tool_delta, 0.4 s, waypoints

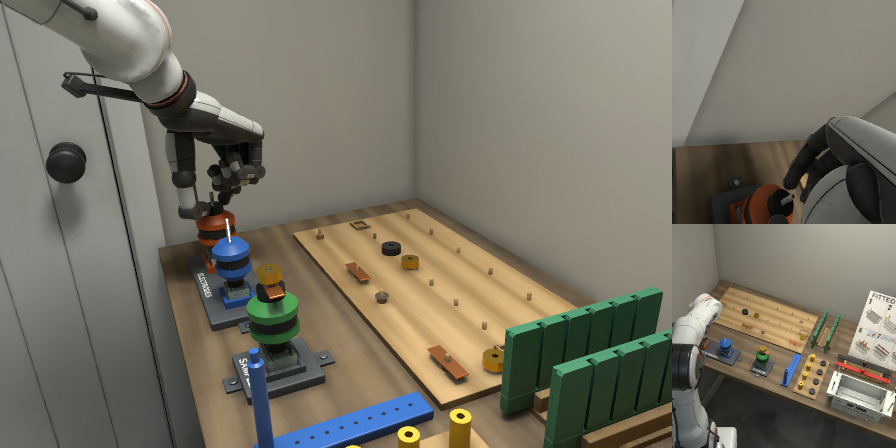R -192 280 758, 1 100 1, 39 -1 92, 18, tips 24 38 154, 25 94 157, 9 62 104, -14 59 90, -31 56 81. Camera 1228, -2 38 93, 100 5 0

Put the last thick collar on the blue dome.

R493504498500500501499t500501501i500500500m500500501r500499503l501500503
